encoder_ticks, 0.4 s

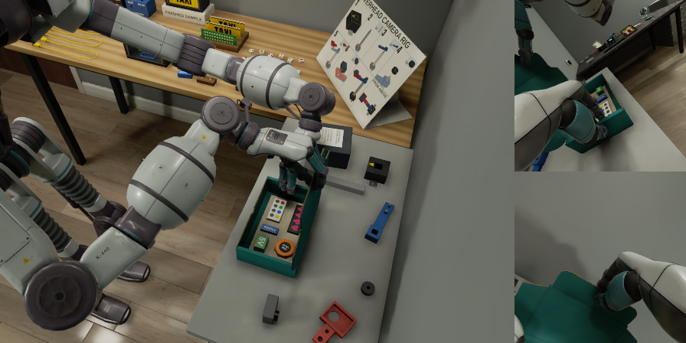R joints 73 25 -66 107 -2 -85 71, 797 18 264, 51 -4 -86, 85 -9 51, 0, tips 21 51 153, 30 69 155, 6 70 155. L joints 58 30 -37 75 90 -83 -72, 727 143 63, -1 -17 -99, 8 98 -17, 4, tips 21 -45 153, 30 -70 155, 5 -70 154. Torso joints 527. Base. Camera 833 -576 1008, -17 61 -78, 96 27 0
2880,2328,1298,3265,2028,1079,2856,0,21,51,153,30,69,155,6,70,155,2708,2395,1628,2905,3069,1107,1229,4,21,-45,153,30,-70,155,5,-70,154,527,0,0,2048

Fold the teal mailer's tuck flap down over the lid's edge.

2840,2348,1224,3289,1777,1119,2954,0,24,75,144,30,54,149,6,61,151,2708,2395,1628,2906,3070,1106,1229,0,24,-68,144,29,-54,149,6,-64,152,527,0,0,2048
